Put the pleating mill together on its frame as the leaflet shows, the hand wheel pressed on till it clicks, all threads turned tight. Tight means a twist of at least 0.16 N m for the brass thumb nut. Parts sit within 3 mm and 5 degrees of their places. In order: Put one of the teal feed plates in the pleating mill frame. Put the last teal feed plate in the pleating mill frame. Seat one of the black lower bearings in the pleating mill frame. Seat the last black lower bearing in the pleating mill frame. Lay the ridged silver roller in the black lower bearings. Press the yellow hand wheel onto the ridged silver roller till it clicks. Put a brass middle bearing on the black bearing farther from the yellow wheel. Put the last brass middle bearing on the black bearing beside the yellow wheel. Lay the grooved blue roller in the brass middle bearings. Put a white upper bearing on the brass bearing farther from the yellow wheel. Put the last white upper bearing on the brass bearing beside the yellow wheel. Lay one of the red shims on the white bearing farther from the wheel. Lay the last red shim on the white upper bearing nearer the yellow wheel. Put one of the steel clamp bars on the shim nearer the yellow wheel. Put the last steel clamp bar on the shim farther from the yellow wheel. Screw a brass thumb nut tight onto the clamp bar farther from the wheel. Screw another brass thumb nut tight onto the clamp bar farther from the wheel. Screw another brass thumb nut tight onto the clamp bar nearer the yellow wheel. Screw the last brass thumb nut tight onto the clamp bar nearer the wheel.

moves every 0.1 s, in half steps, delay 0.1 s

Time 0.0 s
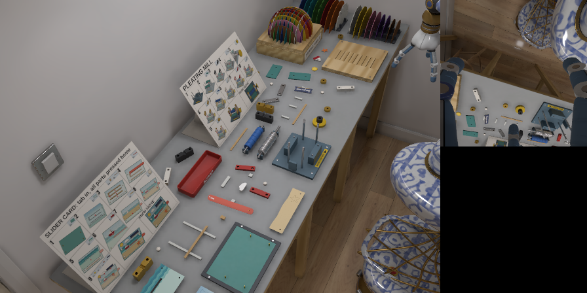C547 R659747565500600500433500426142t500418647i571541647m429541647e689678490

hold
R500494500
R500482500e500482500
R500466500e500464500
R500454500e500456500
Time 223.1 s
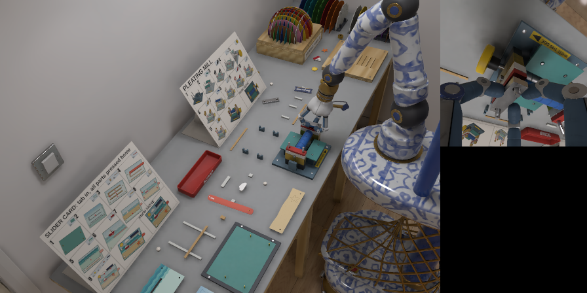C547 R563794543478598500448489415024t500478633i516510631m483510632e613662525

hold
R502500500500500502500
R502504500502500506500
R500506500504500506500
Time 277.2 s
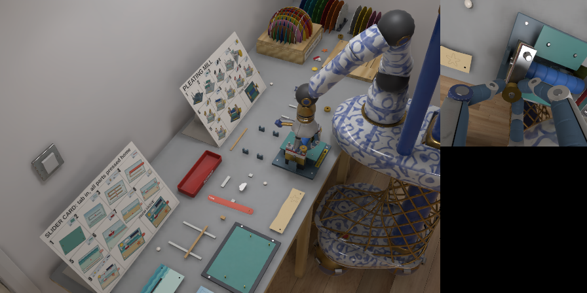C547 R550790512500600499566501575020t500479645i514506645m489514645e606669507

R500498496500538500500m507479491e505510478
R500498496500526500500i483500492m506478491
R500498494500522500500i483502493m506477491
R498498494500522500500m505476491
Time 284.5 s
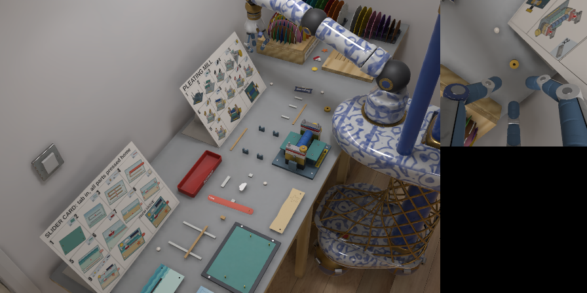C547 R517781661501600499405502530039t500472647i524514646m476514647e569718599

R498576502502500502500
R500578500
R498574498
R498568498
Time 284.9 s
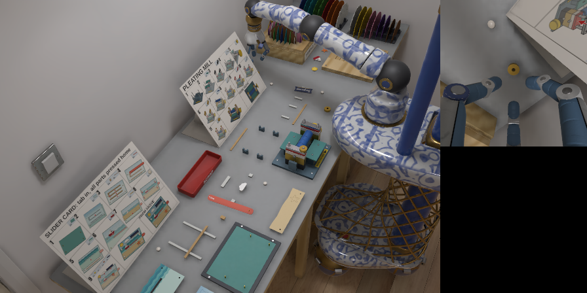C547 R516797662501600499404501529039t500472647i524514646m476514647e568724600

R498552500
R500526500
hold
hold
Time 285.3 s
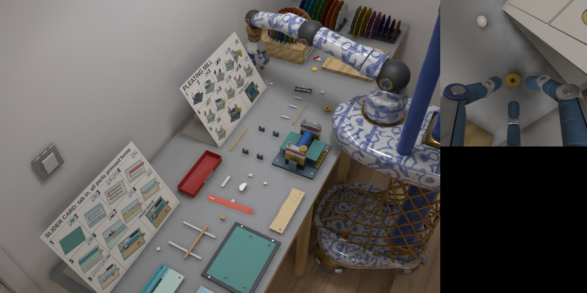C547 R516808662500600500404501529039t500472647i524514646m476514647e567729601

R502512500
R504526500502500500500
R504534500
R500532500
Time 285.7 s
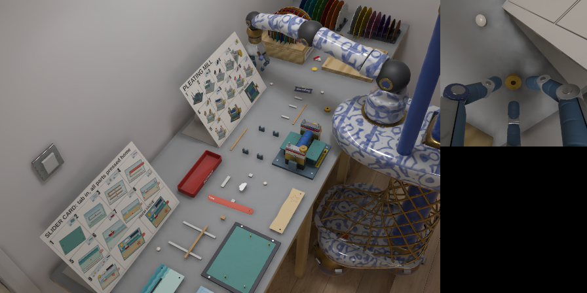C547 R517810662500600500404500529039t500472647i524514646m476514647e567729600

R500528500
R500518500
hold
R500502500
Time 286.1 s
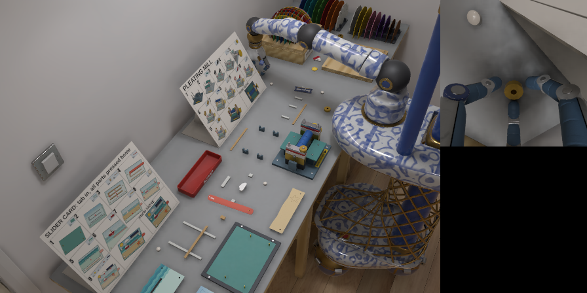C547 R517816662500600500404500529039t500472647i524514646m476514647e567733601

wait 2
Rt500503500i498499500m502499500
Rt500505500i493496500m504497500
Rt500505500i492495500
Rt500505500i496498500m504497500
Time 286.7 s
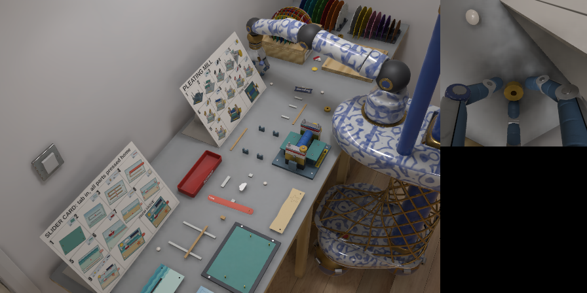C547 R517817662500600501404500529035t500475647i522513647m478513647e567733601

Rt500505500i496498500m504498500
Rt500501500i499499500m501500500
Rt500503498i494496497m505497497
Rt500507497i489494495m510494495
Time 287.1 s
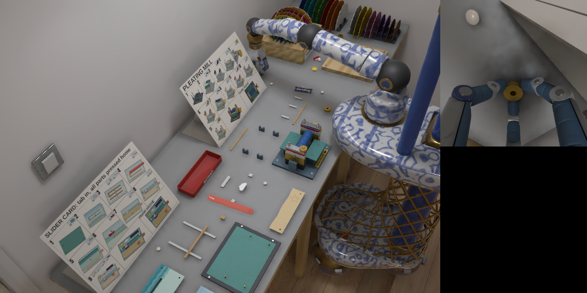C547 R517817662500600501404500529025t500480647i517510647m481511647e567733601

Rt500510495i486492492m513492493
Ri487493494
Rm512494494
hold
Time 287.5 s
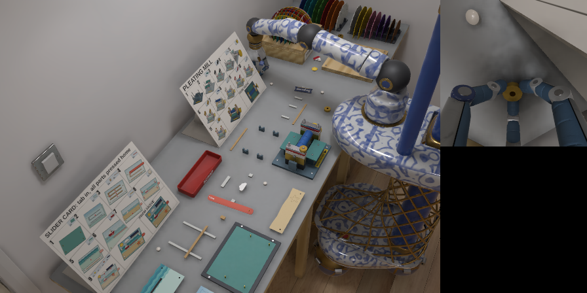C547 R517817662500600501404500529022t500481646i515509646m483509646e567733601

hold
R500474500m512493494
R500448500
R502430500e499460490
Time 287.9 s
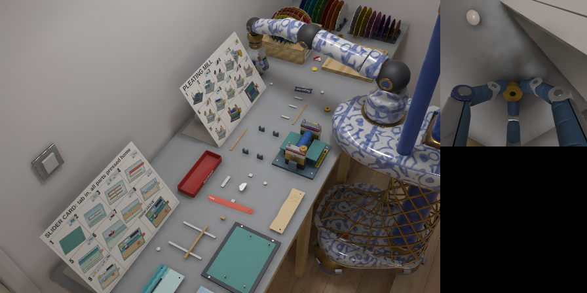C547 R517815662500600500404500529022t500481645i515509646m483510646e567732601

R502426500e499464490
R498424500
R500426500
R502426498
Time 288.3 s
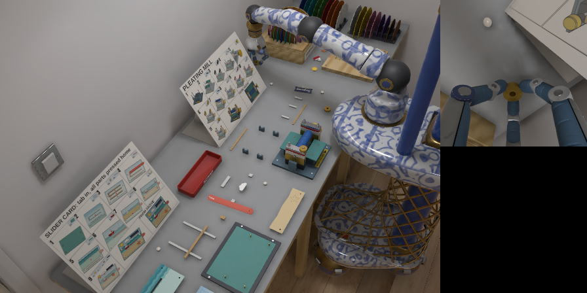C547 R517801662500600501404500529022t500481645i515509646m483509646e567723599

R500428496
R503440482500492500500
R507458462500482500500
R511468425500464500500
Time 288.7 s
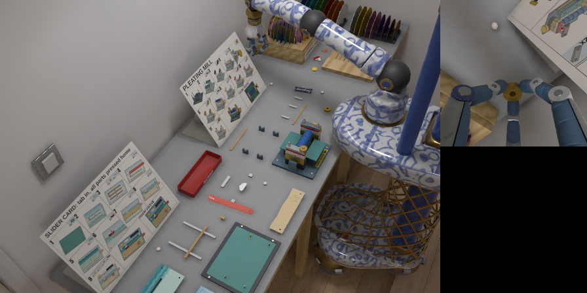C547 R517785661500600501404500527022t500481645i515509646m483509646e568715597

R517476395498446498500
R520480383498436498500
R518484387500434498500i488492493
R517488395500434498500
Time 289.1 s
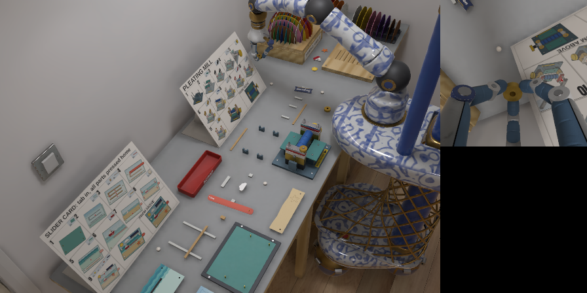C547 R520779641499600501400499492022t500481645i515509646m483509646e570693581

R515490401498432498500
R514490405498432498500
R514492409498434498500e529458458
R514492411498434498500e529464460
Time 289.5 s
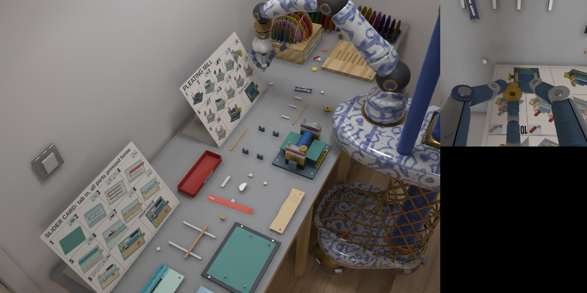C547 R523777620499600501416500445022t500481645i515508646m483509646e577679569

R514494413498434498500
R514494415498434500500
R514494417498434500500
R514496417500434498500
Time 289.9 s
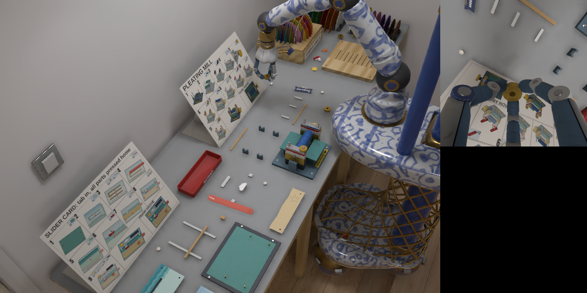C547 R526776601499600500453500412022t500481645i515508646m483509646e584671562

R512496417500434498500
R514496417498436500500
R514496417498436500500
R514498417500434498500
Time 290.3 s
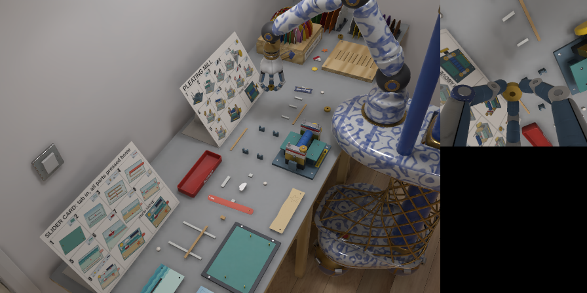C547 R528775583499600500500500400022t500481645i515508646m483509646e591667557

R514498415500434498500t500509497m511493495
R514498413498436500500
R514500411498436500500
R514500409498434500500
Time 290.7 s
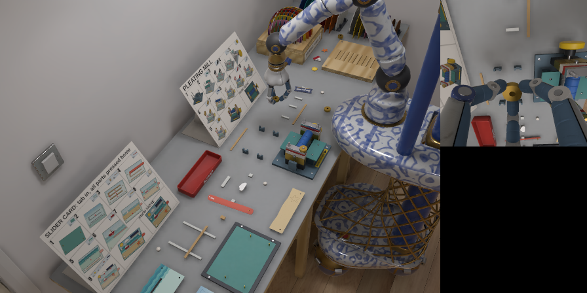C547 R531775564500600501547501412022t500481646i515508646m482509646e596664552

R514502407498434498500
R517504401500434500500
R517508395500436500500
R517514389498438500500
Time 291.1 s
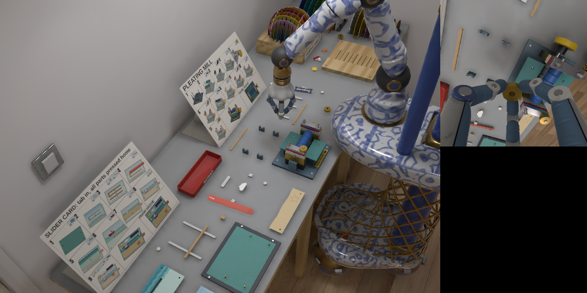C547 R534776543500600501584501445022t500481646i515508646m482509646e598662548

R517522393498442498500e484506471
R513530421498456500500
R507534452498472500500
R503522480498488500500
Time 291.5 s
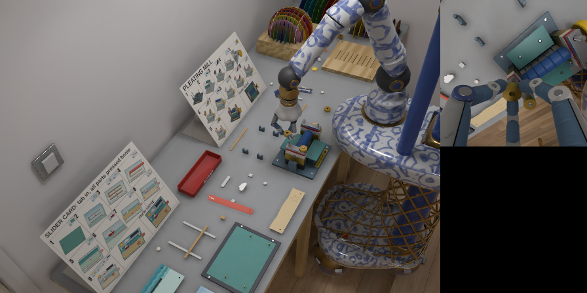C547 R537780522500600501599500483022t500481646i515508646m482509646e595664542

Rt499510495i489492494
hold
hold
hold
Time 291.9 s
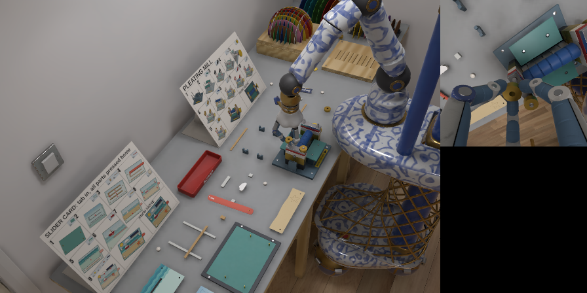C547 R538783519500600500599500489022t500481646i515508646m482509646e593665541

hold
R500502500
R502506502
R504508504
R504508504
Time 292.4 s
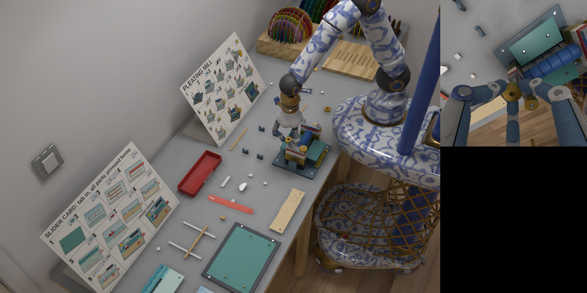C547 R537784519500600500599500489022t500481646i515508646m482509646e592665541

R502508502
R500508500
R500508500
R500508500
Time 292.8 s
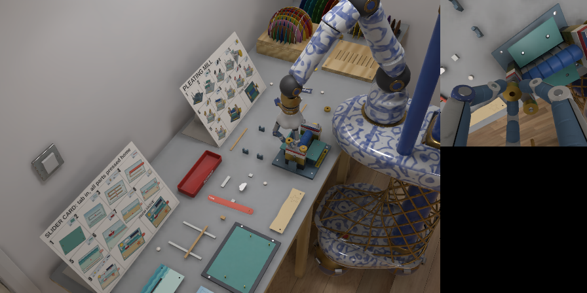C547 R538786520500600500599500489022t500481646i515508646m482509646e591665541

R500510500
R500510500
R500508500
R500508500
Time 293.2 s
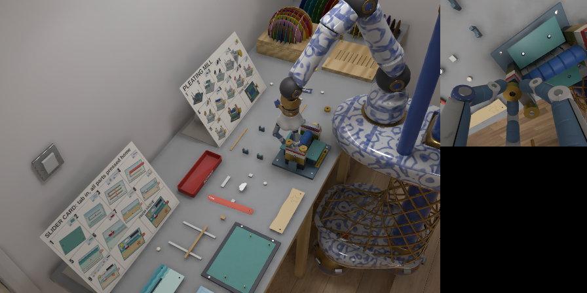C547 R538788520500600500599500489022t500481646i515508646m482509646e590666541

R500506500
R500500500
hold
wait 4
R500500500500508500500
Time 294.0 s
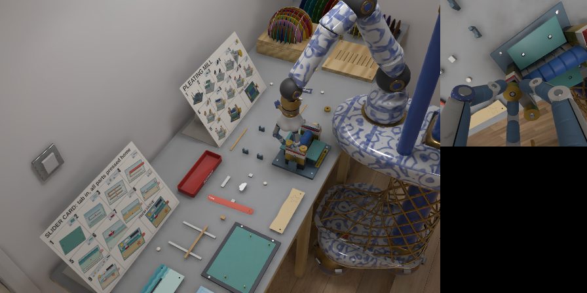C547 R538789520500600500599500489021t500481646i515508646m482509646e589666541

R500500500500546500500
R500500500500590500500
R500500500500612500500t499509496m512492494
R498500500502616500500
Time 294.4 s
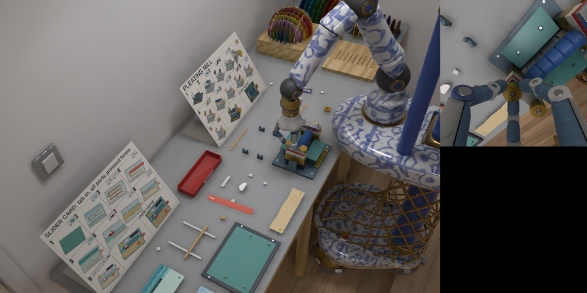C547 R538789520500600500590500456022t500481645i516508646m483510646e590666540

R498500500502616500500
R498500502500616500500
R498500502500616500500
R500500504500616500500e506502472
